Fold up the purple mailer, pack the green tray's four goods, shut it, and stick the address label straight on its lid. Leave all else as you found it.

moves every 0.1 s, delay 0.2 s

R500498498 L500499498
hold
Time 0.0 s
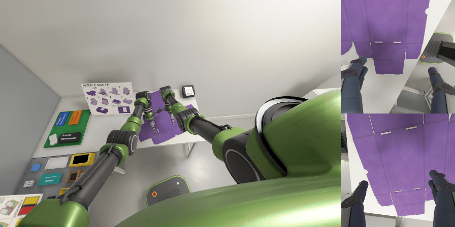C558 R500717383500600500462500593126t500425646i512574647m488574647e524631323 L466705359500600500538500408126t500575645i512426647m488426647e453624292 E478557

hold
R500499498
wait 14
R500499499501501500500t500501500i500499500m500499500 L497499498501499500500t500499500i500501500m500501500
R501500504504506501500t500509500i500491500m500491500 L488502501503493500500t500491500i500509500m500509500
R503501510508512503500t500512500i500488500m500488500 L477505505506487500500t500488500i500512500m500512500
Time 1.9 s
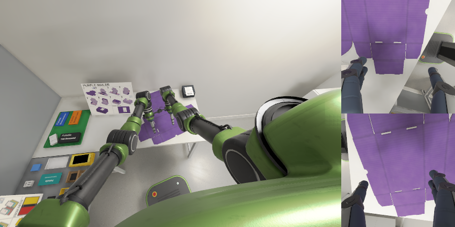C558 R500717383500600500462500593126t500425646i512573647m488573647e524630324 L466705359500600500538500408126t500575645i512426647m488426647e453624292 E478557

R505501514510517504500t500511500i500489500m500489500 L468507505507481500500t500489500i500511500m500511500
R506501514511519504500t500510499i500490499m500490499 L463507502507479500500t500489500i500511500m500511500
R508499510509521504500t500511500i500489500m500489500 L460506495505478500500t500489500i500511500m500511500
R511497505506521504500t500511500i500489500m500489500 L458504489504477500500t500489500i500511500m500511500
R513495501504522504500t500512500i500488500m500488500 L457503484502477499500t500489500i500511500m500511500
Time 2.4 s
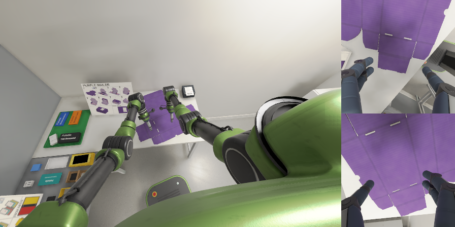C558 R502718388497599512484487598098t500442646i512557647m488557647e529635320 L454707361499600508560507420098t500558646i512443647m488443647e446631286 E478557

R514495498503522503500t500511498i500489497m500489497 L458502480501477499500t500489498i500511497m500511497
R514494497502523503500t500511494i500489493m500489493 L459501478501477498500t500489494i500511493m500511493
R514493496501523503500t500512488i500488487m500488487 L460500477501477498500t500488489i500512488m500512488
R514492494501523504500t500512485i500488486m500488486 L462499477501477498500t500487485i500512486m500512486
R514491493500522504500t500511489i500489490m500489490 L465498477502477498500t500489489i500511490m500511490
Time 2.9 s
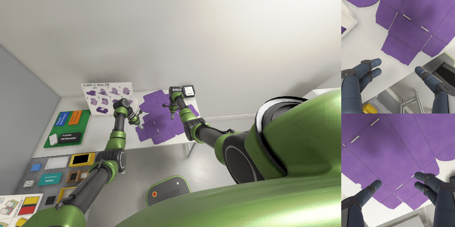C557 R508716389497598518517483597062t500459640i512538640m488538640e535641314 L436708354498600509583507444063t500541641i512461641m488461641e438641273 E478557

R514490491500522505500t500511494i500490495m500490495 L467497476502477498500t500489494i500511495m500511495
R514489489499522505500t500510498i500490499m500490499 L469496475502477498500t500490498i500510499m500510499
R514488487498522505500t500506498i500496499m500496499 L471494473502477498500t500496498i500503499m500503499
R513487486498522505500t500503500i500497500m500497500 L472493472502477497500t500490495i500508497m500508497
R512485485497522506500t500505498i500497499m500497499 L474492470502477496500t500496499i500503499m500503499
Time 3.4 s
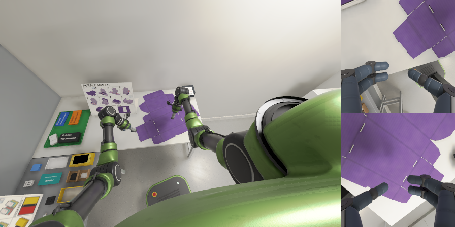C557 R514711385497598518551486585030t500476629i512523630m488523630e541647306 L421707343498599511598505478032t500525629i512476631m488476631e434648260 E478557

R512485483496522506500t500512495i500491497m500491497 L476491470502477496500t500490496i500508497m500508497
R512483481496521507500t500502499i500498499m500498499 L479489468502478496500t500500501i500501500m500501500
R511482480495521507500t500498502i500501501m500501501 L481488467502478496500t500503502i500499501m500499501
R510481478495521507500 L483486466502478495500i500497502m500497502
R509479476494521508500 L485485466502478494500t500503502
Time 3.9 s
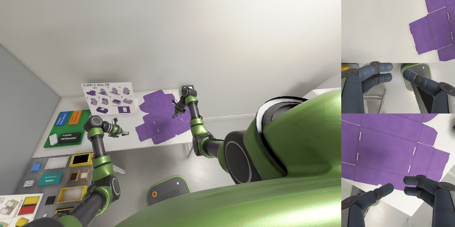C557 R518706379493599514574495567021t500481627i512519629m488519629e545651297 L413703332500599514600499508021t500519627i512481629m488481629e434653246 E478557

R508478475494520508500 L487483465502478494500
R507478476494519508500 L490483466502479494500
R504484482495513506500 L494487476501485496500
R502491490 L497493487
L499497496500497499500
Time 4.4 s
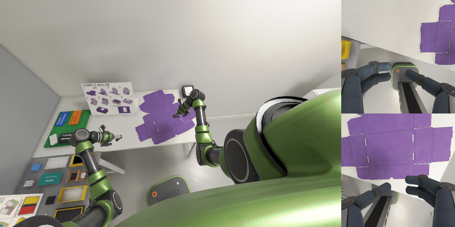C557 R521697370486599509589509544026t500478629i512521631m488521631e548655287 L407697319503598517592491537026t500522629i512479630m488479630e439657233 E478557

hold
hold
hold
hold
L501499497
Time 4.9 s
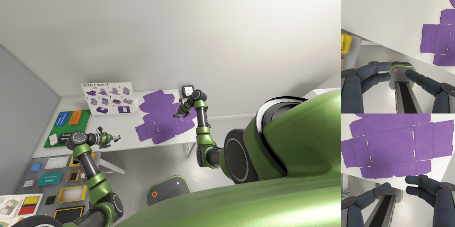C557 R521696369485599508590510542026t500478629i512521631m488521631e549655286 L407696318504598517591490540026t500522629i512479630m488479630e439657232 E478557

R501498497 L501499497
L500499497
R501499498
hold
hold
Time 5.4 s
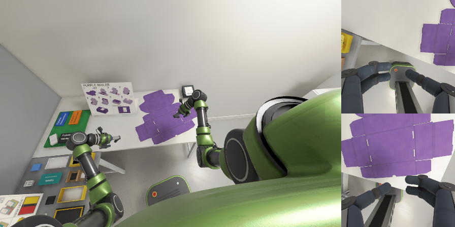C557 R522696369485599508590510542026t500478629i512521631m488521631e549655286 L407696318504598517591490540026t500522629i512479630m488479630e439657232 E478557

hold
B503495501
B509486502
B517475503
B523465504
B528457505
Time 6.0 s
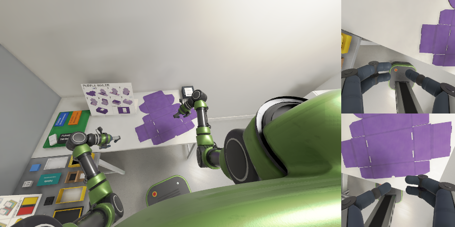C557 R522696370485599509590510542026t500478629i512521631m488521631e550655289 L408696319504598518591489540026t500522629i512479630m488479630e441657235 E478557

L504500503 B532451506
B534447506
B534447506
B533449506
B531453506
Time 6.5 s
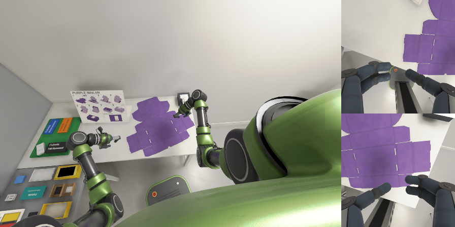C558 R521696368485599508590511542026t500478629i512521631m488521631e546655283 L407696317503599517591490540026t500522629i512479630m488479630e437657229 E478557

B527459505
B522467504
B515476503
B508487502
hold
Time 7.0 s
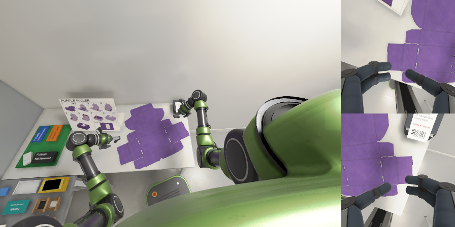C558 R521697368485599508590511542026t500478629i512521631m488521631e547655284 L407696316503599517591490540026t500522629i512479630m488479630e438657230 E478557

hold
hold
hold
R502501503500501500500
hold
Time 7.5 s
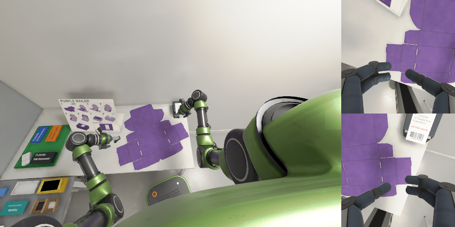C557 R522696369485599508590510542026t500478629i512521631m488521631e549655287 L408696318504598517591490540026t500522629i512479630m488479630e440657233 E478557

hold
hold
hold
hold
hold
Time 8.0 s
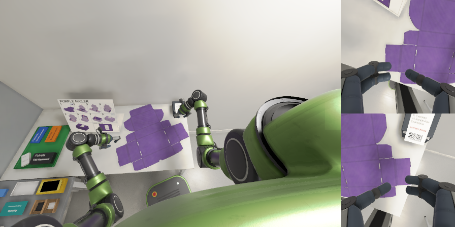C557 R522696369485599508590510542026t500478629i512521631m488521631e548655286 L407696317504598517591490540026t500522629i512479630m488479630e439657232 E478557

hold
hold
R501502499 L501501499
R500507499e500508501 L500507499e500508501
R500516498e500517501 L500517498e500517501
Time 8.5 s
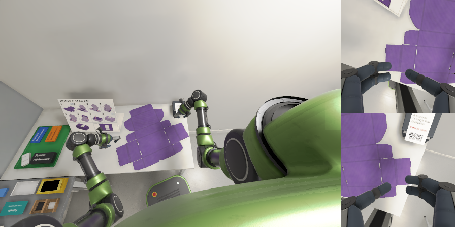C557 R522696369485599508590510542026t500478629i512521631m488521631e548655286 L407696317504598517591490540026t500522629i512479630m488479630e439657232 E478557

R500525498e500524501 L500526498e500525501
R500531499e500527500 L500532499e500527500
R500531500e500527501 L500531500e500527500
R500529500e500527501 L500529499e500527501
R501527499e500527501 L501526499e500527501
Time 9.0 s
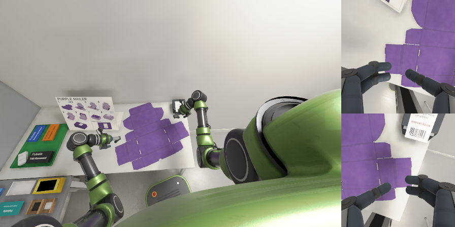C557 R522698369485599508590510542026t500478629i512521631m488521631e549654286 L407698317504598517591490540026t500522629i512479630m488479630e439656232 E478557

R501524498e500527501 L501523499e499527501
R501517498e500525502 L500517499e499525502
L500509499
hold
hold
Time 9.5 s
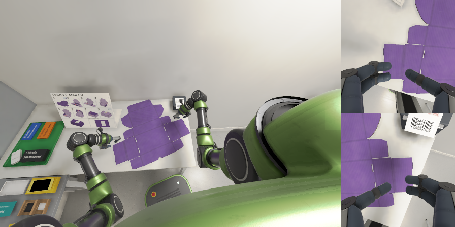C557 R522696369485599508590510542026t500478629i512521631m488521631e549655286 L407696317504598517591490540026t500522629i512479630m488479630e439657232 E478557

hold
E505501
R500500499 E526504
E554508
E576511
E579511
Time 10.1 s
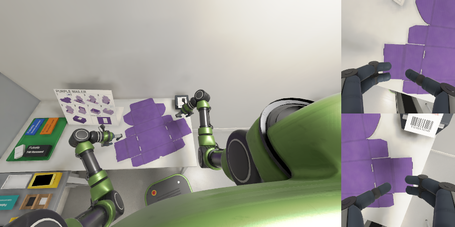C559 R539696365486599510595510529026t500478629i512521631m488521631e555654280 L419696329506598516596490527026t500522629i512479630m488479630e440656240 E485558

E559508
hold
hold
hold
hold
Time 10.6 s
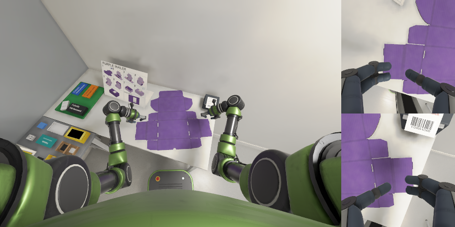C561 R571695353489599513599510505026t500478629i512521631m488521631e565654266 L446695347510598514599490503026t500522629i512479630m488479630e444656256 E500560

hold
hold
R493513509498500500500 L508517513497500500500
R486526519496500500500 L516535526495500500500
R480537527495500500500 L523549537493500500500
R478540529494500500500 L525553541492500499500
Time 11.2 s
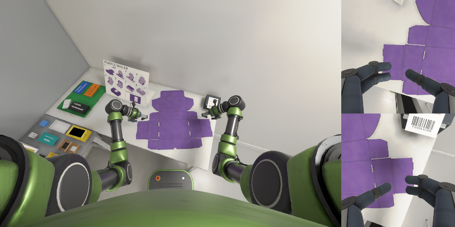C560 R569700357489599510599510505026t500478629i512521631m488521631e566653269 L449702353510599511599490503026t500522629i512479630m488479630e444655261 E500560

R478540529495500500500 L526553542493500499500
R478539528495500500500 L524550539493500499500
R478539528495500500500 L517535526
R479539526495500500500 L510519513498500500500
R483534518 L506514503
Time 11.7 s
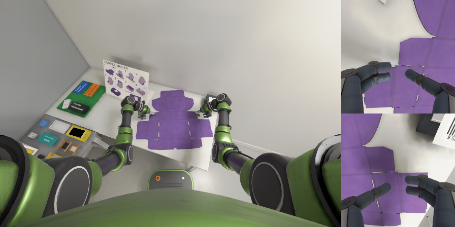C561 R560718368489599502599511504026t500478629i512521631m488521631e566648282 L458722367511599500599489504026t500522629i512479630m488479630e443648281 E500560

R488528508 L505515500
R493518501 L504515499
R495511499 L504510499
R493504499 L507505499
R490502499500500501500 L510502499500500499500
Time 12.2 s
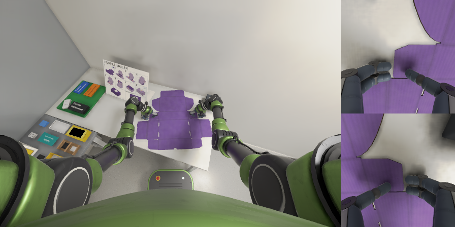C561 R556727372489599500599511504026t500478629i512521630m488521630e566642293 L460727368511599500599489504026t500522629i512479630m488479630e444647285 E500560

R491501498499500507500 L509501499500500492500
R495499499500499514500 L505499499501500486500
R497497498504499516500i500498500m500497500 L503496499505501485500
R497494498508499513500i500496500 L503494499509501488500
R496490498508500508500m500495500 L504491499509501493500i500504500m500503500
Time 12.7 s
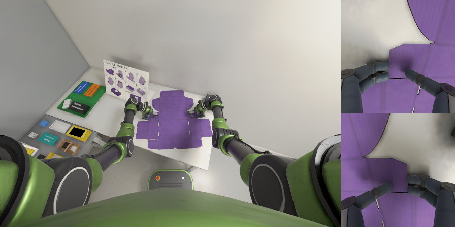C560 R554726373479598501598521504029t500478629i512524631m488524630e568641295 L462726369521598502598479504029t500522629i512476631m488476630e442647286 E500560

R495487497i500494499 L505487498m500505500
R493482498i500493498m500493499 L506482498i500506498
R490479497i500492497m500492498 L509478498i500508498m500508499
R485476497i500491497m500491498 L513476499500500499500i500509497
R481475497i500490496m500490497 L518475499i500510497m500510498
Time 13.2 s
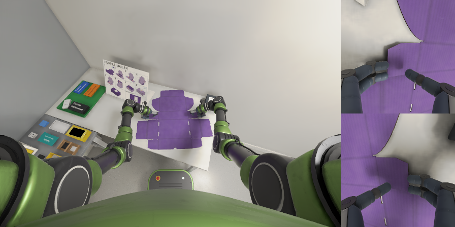C561 R553721372473596507596527506031t500478629i512526632m488526632e567645289 L463721368526596509596473501031t500522629i512474633m488474632e442649280 E500560

R475476497497499501500i500489496m500489497 L525476500498500499500i500511496m500511497
R469479497495499501500i500489496m500488498 L531478500495500498500m500512497
R462485497493500501500 L538484500493500498500i500510496
R459491496492500501500 L542490500492500498500
R457497496i500500501m500498503 L544497500i500501501m500503503
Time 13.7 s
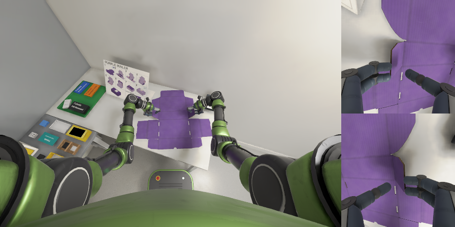C560 R542709373473596503596527505019t500478629i512513627m488514626e564646288 L474709370527596505596473503020t500522629i512486627m488485626e445649281 E500560

R457502496i500504503m500503505 L543503499i500497502m500498504
R461510496i500506504m500506505 L539510499i500495504m500495505
R466517496i500506503m500508506 L534517499i500494503m500492506
R476524497i500505502m500507504 L524524499i500494502m500492504
R486529498m500506502 L514529499m500494502
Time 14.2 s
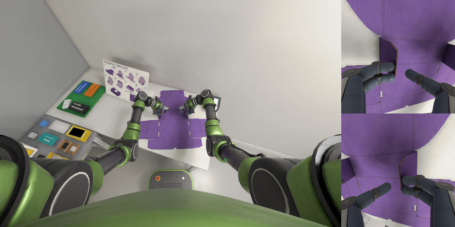C561 R526712371473596499596527504023t500478629i512518630m488518631e558646287 L490712369528596501596472504023t500522629i512482630m488483631e450648283 E500560

R494533498500500502500i500502500m500505501 L505534499500500498500m500495501
R499534499500500504500m500504500 L501534499500500496500m500496501
R501525498 L499525499
R503510499m500502499 L497510498m500498500
R511487498 L489487498
